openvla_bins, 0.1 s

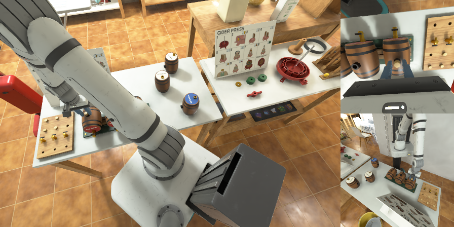R -439 -2 785, -1 49 87, -96 23 -13, 28. Base. Head -55 61. Camera 833, 0 -49 -87

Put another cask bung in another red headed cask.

128 127 126 128 128 128 65 128 128 128 128 128
